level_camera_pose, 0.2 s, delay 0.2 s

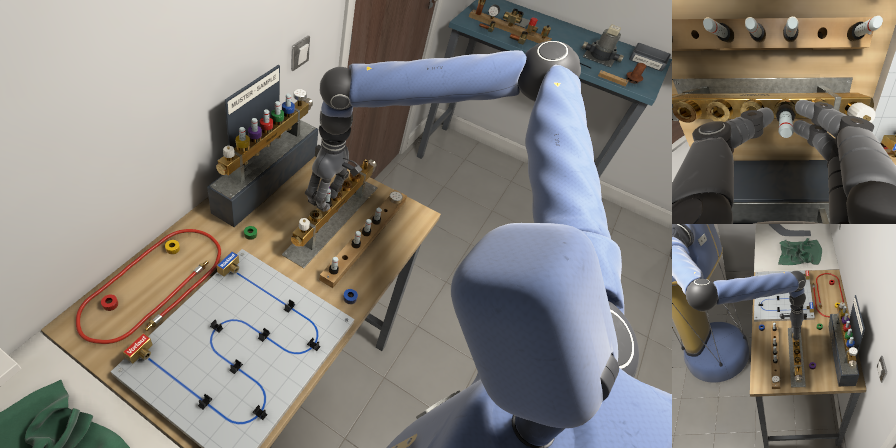R 69 984 967, 0 100 0, -61 0 -79, 27, tips 0 -25 177, 15 24 178, -15 24 178. Camera 1118, 7 75 66, 100 -9 0
R517746492500600500439500421027t500500500i500500500m500500500

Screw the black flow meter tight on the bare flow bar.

R517746492500600500511500401026
